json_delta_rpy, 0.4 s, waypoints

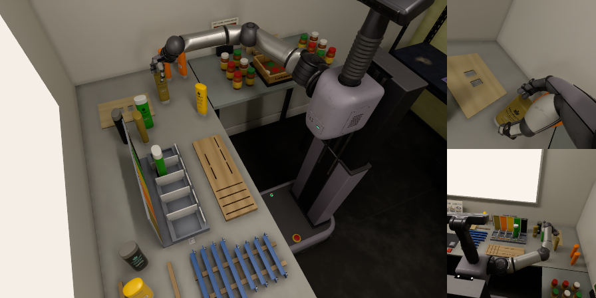R 554 -534 191, 22 7 -97, 27 -96 -1, 58, tips 13 4 105, 20 75 106, 5 74 106, -8 34 55. Base. Camera 677 472 955, -24 -55 -80, -92 39 1

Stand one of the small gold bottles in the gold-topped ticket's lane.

{"arm": {"position": {"x": -16.5, "y": -53.8, "z": -3.1}, "rotation": {"roll": 0.2, "pitch": -1.9, "yaw": -10.8}, "thumb": {"thumb_x": 0.1, "thumb_y": 0.1, "thumb_z": 0.0}, "index": {"index_x": 0.0, "index_y": 0.5, "index_z": -0.1}, "middle": {"middle_x": 0.0, "middle_y": 0.2, "middle_z": 0.0}, "ring": {"ring_x": 0.0, "ring_y": 0.0, "ring_z": 0.1}}, "base": {"forward": 0.1, "left": 0.0, "turn_left": 0.0}}
